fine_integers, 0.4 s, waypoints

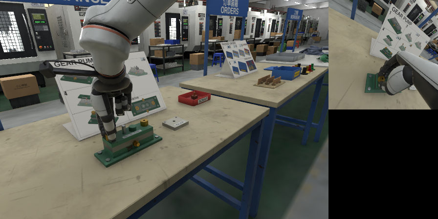R 654 333 80, 0 1 -100, 98 -20 -1, 14, tips 16 48 176, 34 81 178, 9 85 178, -15 61 79, -31 59 72. Camera 150 441 336, 80 -47 -36, -52 -86 -4
65366,33332,8050,-24266,-19831,-19,1389,1560,4793,17602,3416,8132,17767,872,8491,17784,-1457,6087,7922,-3119,5933,7185

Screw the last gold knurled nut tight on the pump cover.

65445,33183,8021,-26684,-16568,73,38,2936,7885,16510,3136,6869,17295,766,6961,17070,-1494,6137,7890,-3051,5925,7180
